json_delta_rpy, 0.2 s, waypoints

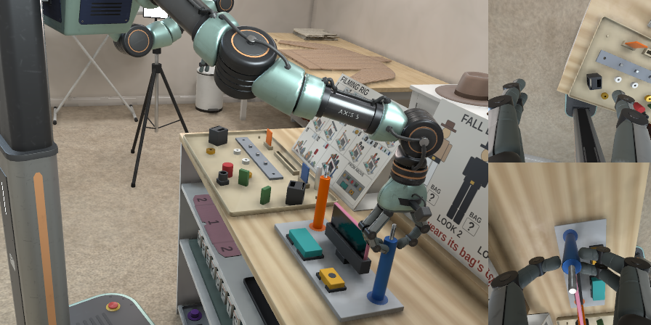R 343 -745 131, 0 0 -100, -92 40 0, 23, tips 0 -20 129, 12 20 131, -12 20 131. L 567 183 218, 0 0 -100, 0 -100 0, 126, tips 0 75 145, 12 -74 147, -12 -74 147. Base. Camera -386 -1187 643, 57 71 -41, 80 -60 8

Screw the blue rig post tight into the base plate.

{"right": {"position": {"x": -0.3, "y": 0.9, "z": 0.2}, "rotation": {"roll": 0.3, "pitch": -0.4, "yaw": 20.5}, "grip": 0.20, "thumb": {"thumb_x": 0.0, "thumb_y": -0.6, "thumb_z": 0.0}, "index": {"index_x": 0.0, "index_y": 1.0, "index_z": -0.1}, "middle": {"middle_x": 0.0, "middle_y": 1.4, "middle_z": 0.1}}, "left": {"position": {"x": -0.3, "y": 0.0, "z": 0.1}, "rotation": {"roll": 0.0, "pitch": -0.1, "yaw": 0.0}}, "base": {"forward": 0.0, "left": 0.1, "turn_left": 0.0}}
